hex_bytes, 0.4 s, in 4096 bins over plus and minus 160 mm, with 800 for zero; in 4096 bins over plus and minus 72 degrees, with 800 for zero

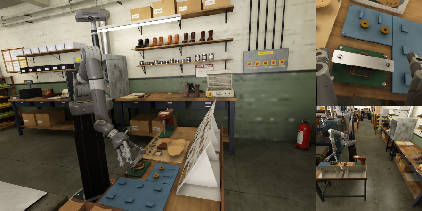R -151 482 919, 71 64 -30, -24 -18 -95, 152, tips 0 -93 176, 30 125 157, 0 90 178, -30 123 159. Base. Camera 1367, -1 21 98, 100 7 0

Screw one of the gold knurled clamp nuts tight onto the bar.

85C7F17B88067F77EF0D28008857FD80080080080077C7FE800800800800800800
